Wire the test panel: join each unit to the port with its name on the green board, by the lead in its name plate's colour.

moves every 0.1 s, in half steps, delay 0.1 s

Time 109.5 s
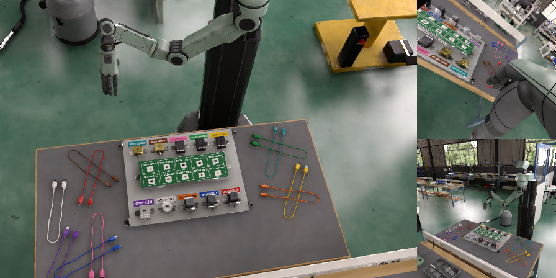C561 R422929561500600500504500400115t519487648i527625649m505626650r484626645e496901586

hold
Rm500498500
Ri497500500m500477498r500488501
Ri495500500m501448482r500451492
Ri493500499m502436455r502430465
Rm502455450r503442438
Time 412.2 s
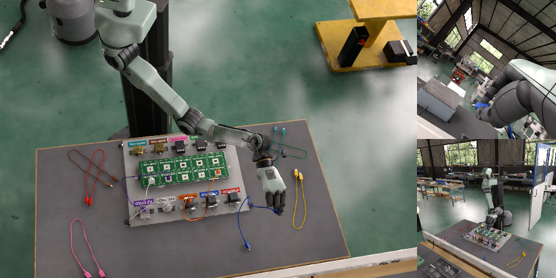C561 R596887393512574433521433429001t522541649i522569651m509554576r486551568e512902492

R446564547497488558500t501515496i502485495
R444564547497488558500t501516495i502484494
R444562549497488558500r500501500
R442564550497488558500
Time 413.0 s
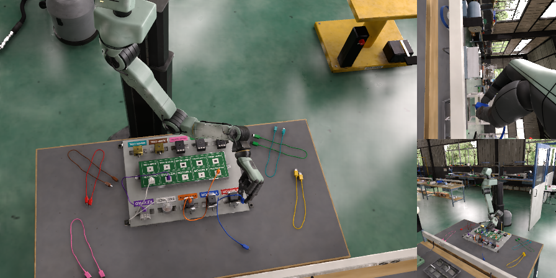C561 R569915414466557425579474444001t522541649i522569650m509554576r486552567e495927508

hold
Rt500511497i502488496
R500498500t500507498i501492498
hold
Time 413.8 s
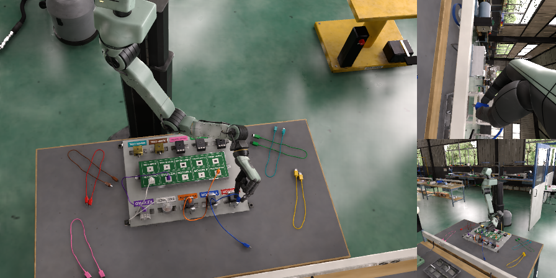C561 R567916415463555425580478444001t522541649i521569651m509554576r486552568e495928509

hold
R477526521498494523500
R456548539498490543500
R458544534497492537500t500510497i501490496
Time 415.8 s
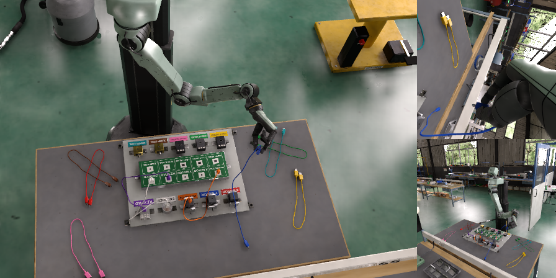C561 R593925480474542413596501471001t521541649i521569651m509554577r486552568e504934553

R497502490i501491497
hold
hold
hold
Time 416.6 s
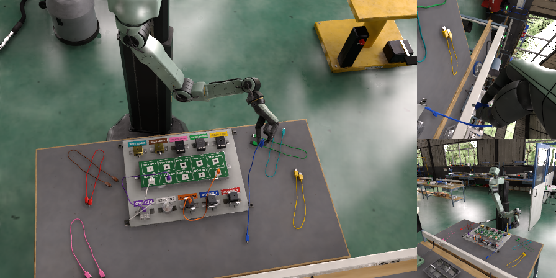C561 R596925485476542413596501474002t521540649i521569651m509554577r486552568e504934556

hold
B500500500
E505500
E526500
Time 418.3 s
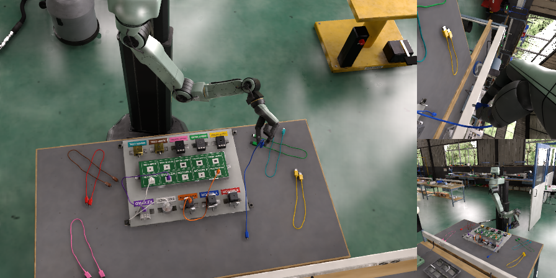C561 R596925485476542413596501474002t521540649i521569651m509554577r486552568e504934556

R450516455507488499500
R431520438510486499500
R421524428513484498500t501510497i501490497
R418528424513482498500t502512496i502489496m500500499r500500499
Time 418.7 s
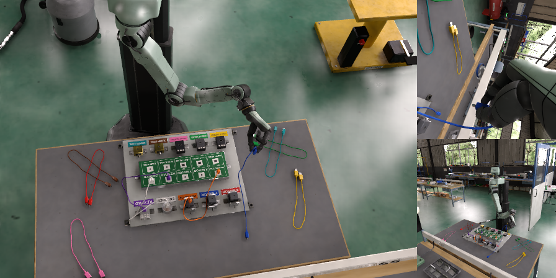C561 R586929476483547414598502481002t521540649i521569651m509554577r486552568e494939552

R418530424513482498500t501513496i502487495
R417530426513482498500t501514496i502486495
R417532426513482498500t501516495i503484494
R420536425514482499500
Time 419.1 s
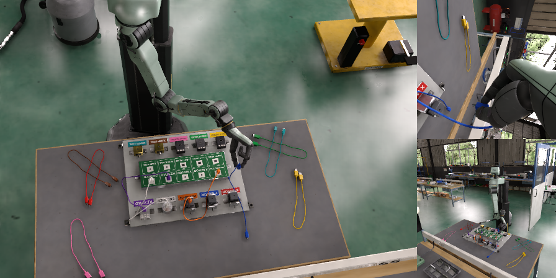C561 R568936459496556417600501496001t522541649i522568650m509554576r486552567e480944547

R424544427514482499500
R428548432513482498500
R435556440513484498500
R445560450512486499500
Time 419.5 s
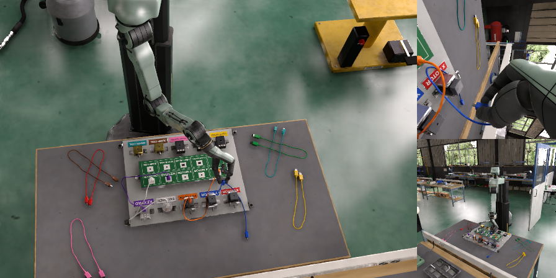C561 R551945443508564424599499510001t522541649i522568650m509554576r486552567e470945541

R463550467507490499500t501514496i502486495
R481536481504494500500t501509498i501491497
R492520493t501508498i501492498
hold
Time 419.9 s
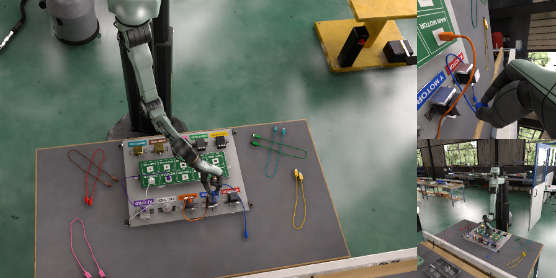C561 R542957435515569429598498518001t522541649i522568650m509554576r486552567e466945538

hold
Rm500500501r500500501
hold
hold
R503500499
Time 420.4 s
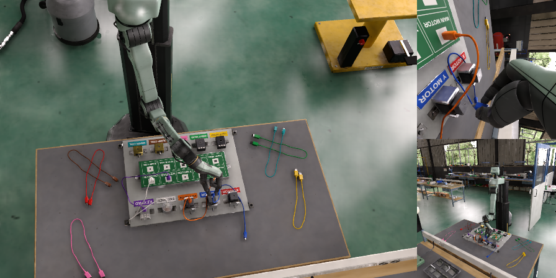C561 R542957435515569429598498518002t522540649i522569651m509554577r486552568e466945538

hold
hold
hold
R499506497500502496500
R500512496498502492500
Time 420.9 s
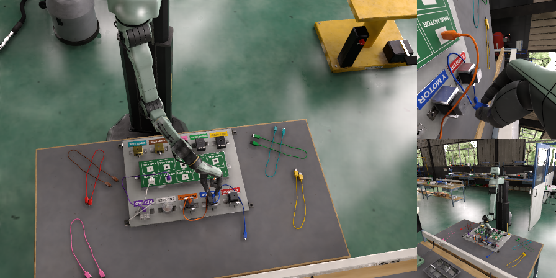C561 R543958435515569429598498518002t522540649i522569651m509554577r486552568e466944537

R500516496498502492500
R500514496499502493500
R499510497498502495500
R500508500
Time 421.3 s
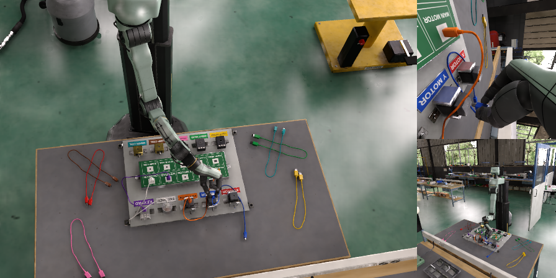C561 R543960434517567428598492517002t522540649i522569651m509554577r486552568e465945539

R502508501500500500500
R500506500
hold
hold
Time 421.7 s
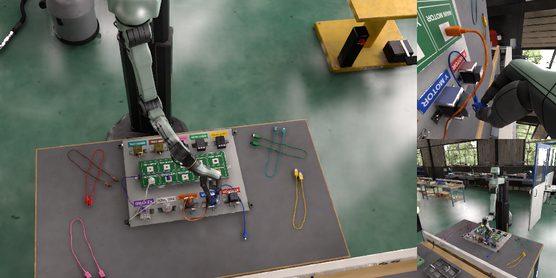C561 R543962433518567428598492516002t522540649i522569651m509554577r486552568e465945540

hold
R501500503
R500502504
R498502504
R498500504
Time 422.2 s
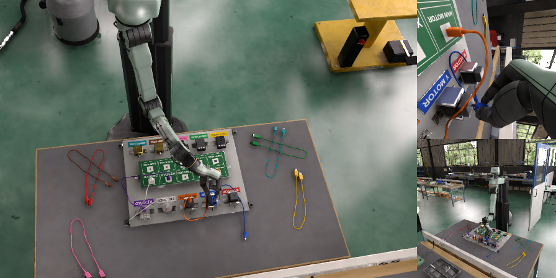C561 R543962434518567428598492516002t522540649i522569651m509554577r486552568e464946540

R500500500
R503500495
R505502491
R507502492
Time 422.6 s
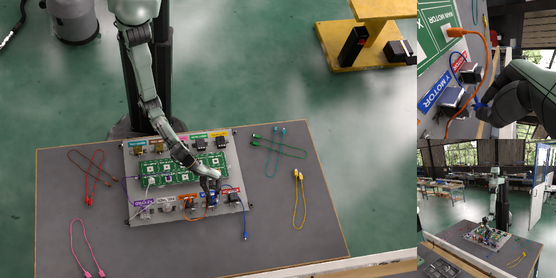C561 R543962434518567428598492516002t522540649i522569651m509554577r486552568e465946540

Rt501510497i501490496m500500499r500500499
R500502500t501509498i501491497
R495504504
R494504506
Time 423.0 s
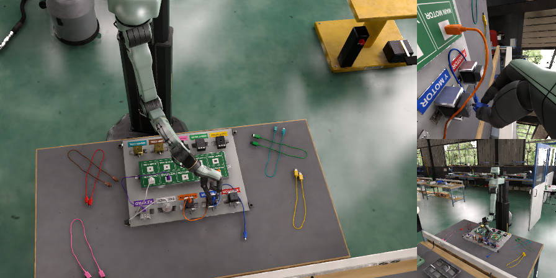C561 R544962433518567428598492516001t521541649i522569650m509554576r486552568e465945539

R497504510t502510497i502489496
R498504512t502512497i502487496
Rt502514496i502486495
Rt502516495i502485495
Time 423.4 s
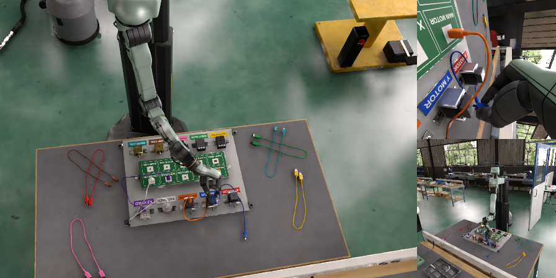C561 R543963434518566427598491516001t521541649i522569650m509554576r486552567e464946541

R499502502t503517494i503483494
Rt503518494
R500502500i503482493
hold
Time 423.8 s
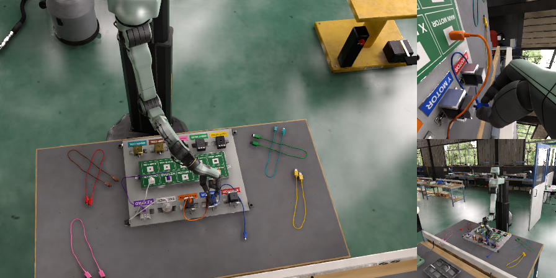C561 R542963435518567428598492516001t521541649i522569651m509554576r486552567e464946542

hold
hold
hold
hold
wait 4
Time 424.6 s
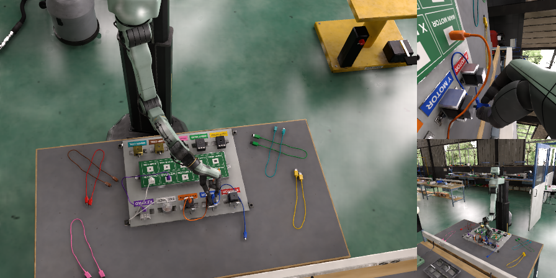C561 R542963435518567428598492516001t521541649i522568650m509554576r486552567e464946542

R500504500
R498506499t503518494i503482493
R498506499
R499508497i503481493
hold
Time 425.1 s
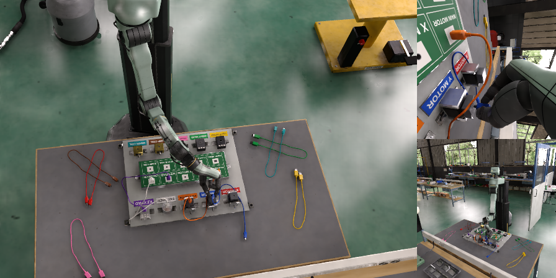C561 R542963435518566427598491516001t521541649i522568650m509554576r486552567e464946542

R498506499
hold
hold
hold
hold
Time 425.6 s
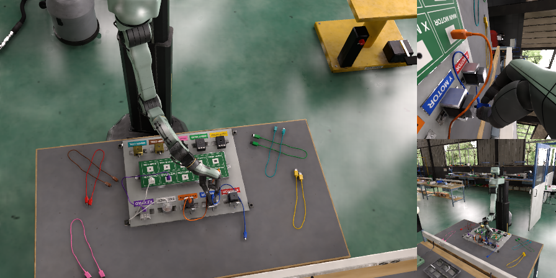C561 R542964435518566427598491516001t521541649i522569650m509554576r486552567e464946542

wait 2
R500508500
R500510500
R499510497
R499510497
hold
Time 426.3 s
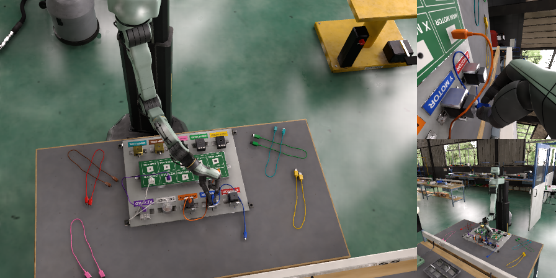C561 R542964435518566427598491516000t521542649i522569650m509554576r486552567e464946542

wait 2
Rt504518494
Rt502509498i501490497
R498504499t499500500i500499500
R499496497505500503500t500499500i500501500
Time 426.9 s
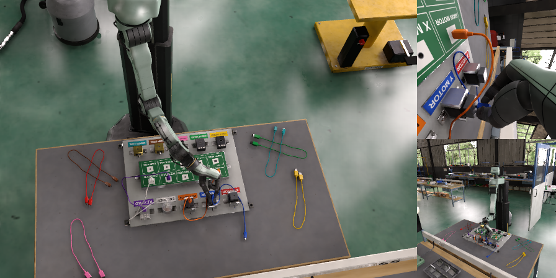C561 R542964435518566427598491516001t521541649i521569651m509554576r486552567e464946542

R499486493511498501500
R501478489513496500500t501499500
R501474489515496501500i500501500
R499480493512498502500t500496499i499505499m500500501r500500501
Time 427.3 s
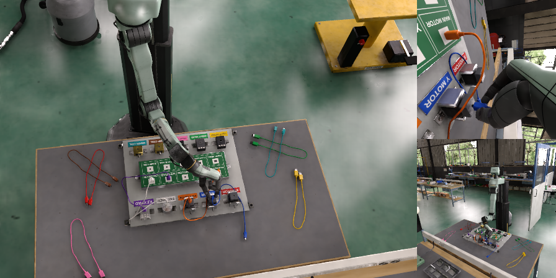C561 R542962434518572433598491518004t521539649i521571651m509554576r486552567e465945538

R499490497t499495499i499507499m500500502r500498505
Rt499497500i499505500m499499508r500499506
Rt499500500i500502500m499499506r500499506
Ri500499500m500497506r500499506
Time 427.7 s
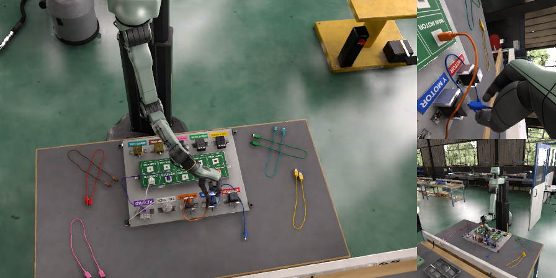C561 R542960433518575436598491518011t520535649i521577650m508553581r487550573e467943534

Rt499504500i500496500m500500507r500498506
R500498500t499505500i500495500
R500496500t500504500i501495500
Rt500504500i501494500r500500501
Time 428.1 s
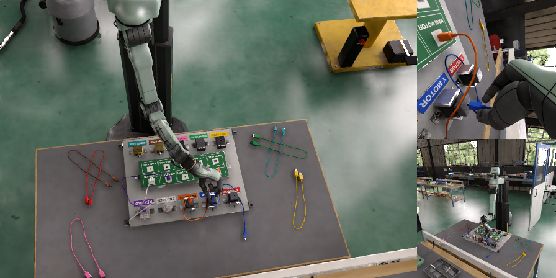C561 R542959433518575436598491518004t519539649i521573650m508552589r487549579e467943534

Rt500504500i501495500
Rt500504500i500495500
Rt500502500i500497500
Rt501503499i501495498r500500499
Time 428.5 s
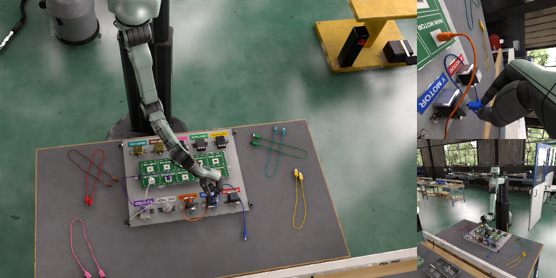C561 R542959433518575436598491518000t519543649i522568651m508553589r487549580e467943534

Rt501506498i501493497m500500496r500500496
Ri501494498
Rt501507498i501494498m500500496r500500496
R499502502m500500497r500501497
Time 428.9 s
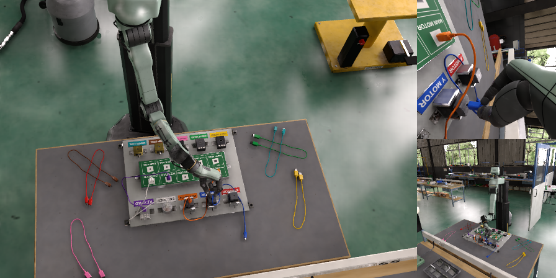C561 R542959433518575436598491518000t520544648i522566650m508553586r487549576e467943534

R500504504i501494498
R500508504r500501500
R499510502m500500501r500500501
R498514499
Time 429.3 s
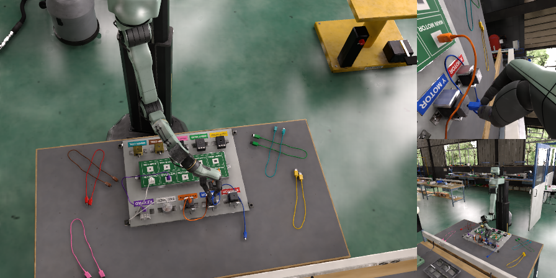C561 R542959434519575436598491518000t519544648i522566650m508553583r487550574e466943534

R496516498m500500502r500499501
R496518498r500499501
R496522498
R496524498r500500501
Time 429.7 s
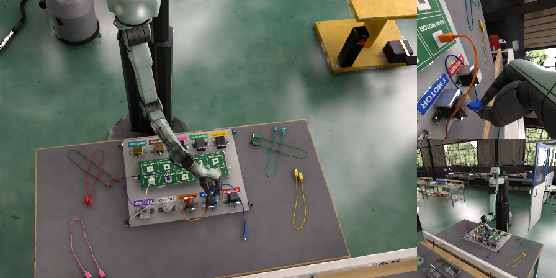C561 R542959434519574436598490518000t518545648i522567650m508553585r487549575e466944535

R497526496
R497528496
hold
hold
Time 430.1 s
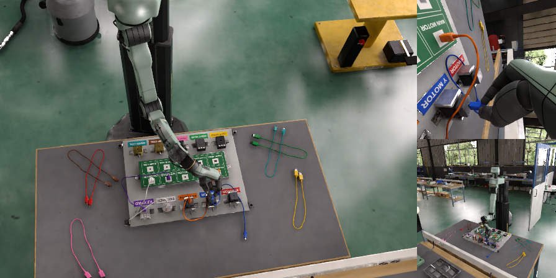C561 R542960434519574435598490518000t518545648i522568650m508553585r487549576e466944535

R497528496
R497530496
R497530496
R496524495
hold
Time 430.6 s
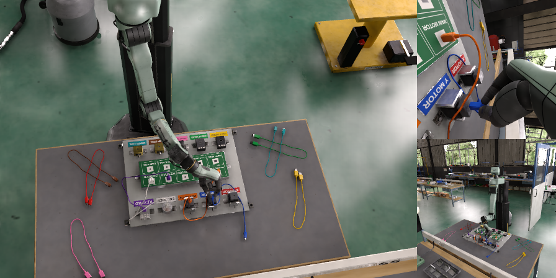C561 R542961434519574436598490518000t518546648i522568650m508553585r487549576e466944535

R496524495
hold
hold
R496512495t502502499i501493498m500500501
R496502495t502496500i500501499m500500502r500500502
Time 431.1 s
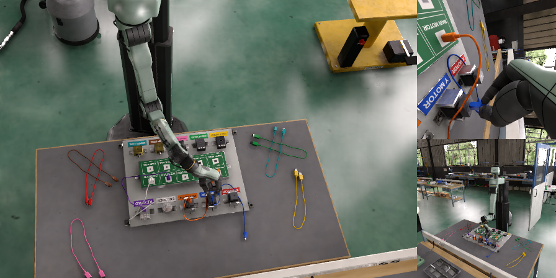C561 R542961434519574436598490518000t518546648i522569650m508553585r487549576e466944535

R496502495t502488501i499509500m500500503r500500503
Rt501486502i499511500r500500503
Rt500490501i499511500m500500502
Ri499506500
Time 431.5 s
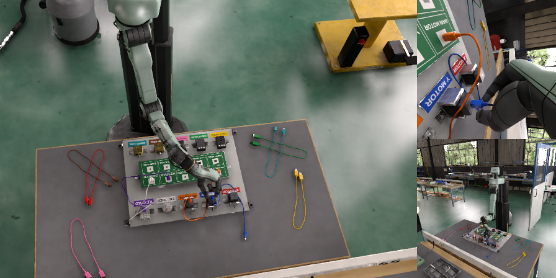C561 R541961434518575436598491518012t519534649i521578650m508553588r487549579e466944535

Ri499502500
Ri500499500
R500498500
R499494506
R498488517
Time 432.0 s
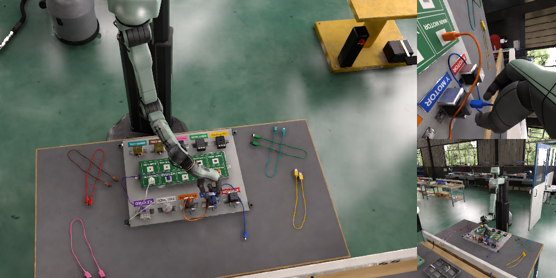C561 R541961434518575436598491518016t519532649i520581650m508553589r487549579e466944535

R496478528
R493468535
R495452531499500506500
R498442521499500511500
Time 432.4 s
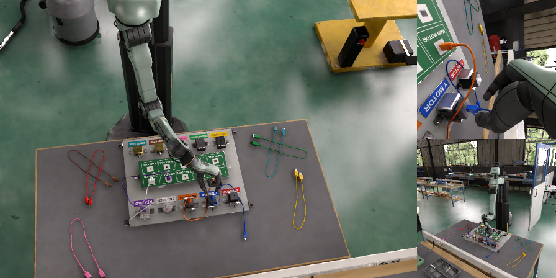C561 R540956439518575436598491518016t519532649i520581650m508553589r487549579e465945538

R499446511499500511500
R501458503499500511500
R502478501
R500492500
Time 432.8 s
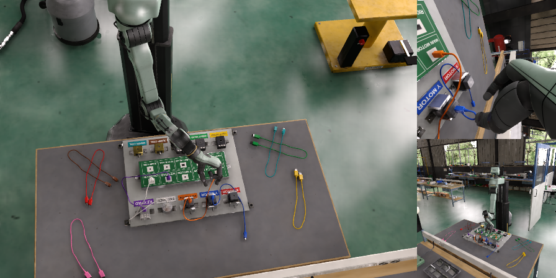C561 R539945442512575435598499518016t519532649i520581650m508553589r487549579e468943535

hold
hold
hold
hold
B500500502
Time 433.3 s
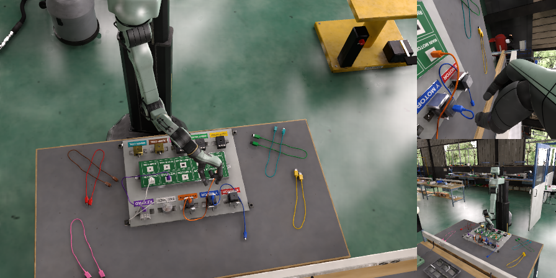C561 R539944442512575435598500518016t519532649i520581650m508553589r487549579e468943534

B500500506
B500500513
B500500520
B500500526
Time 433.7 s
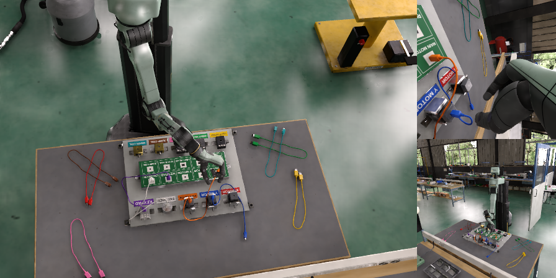C561 R543944445514575436598500521016t519532649i520581650m508553589r487549579e469943534

R502500501 B500500532
R502500501 B500500537
R502500501 B500500543
R502500501 B500500548
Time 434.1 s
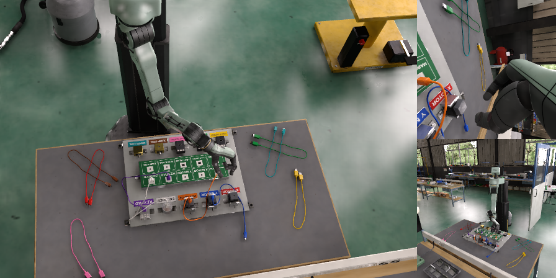C561 R558944455520575437595500531016t519532649i520581650m508553589r487549579e475943536

B500500553
B500500556
B500500559
R501500501500498500500 B500500562
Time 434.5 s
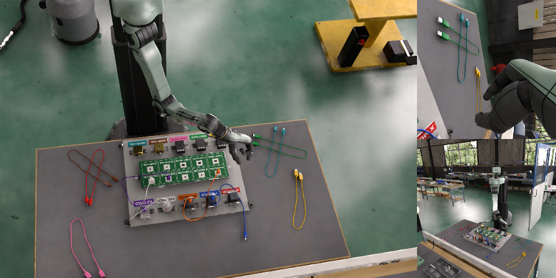C561 R579944475531575442589500546016t519532649i520581650m508553589r487549579e483943541

B500500565
B500500566
B500500567
B500500567
